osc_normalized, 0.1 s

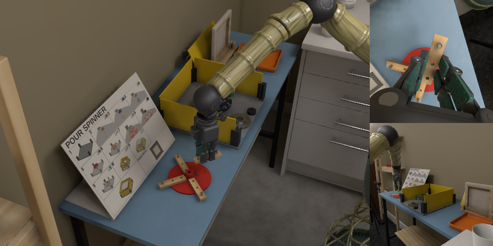R 709 250 80, 0 -1 -100, -72 70 -1, 21. Base. Camera 331 1327 1173, 30 -71 -64, -92 -38 -1

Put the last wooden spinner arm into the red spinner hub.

[0.000, 0.003, -0.055, 0.000, 0.000, 0.000, 0.99, 0.000, 0.000, 0.000]
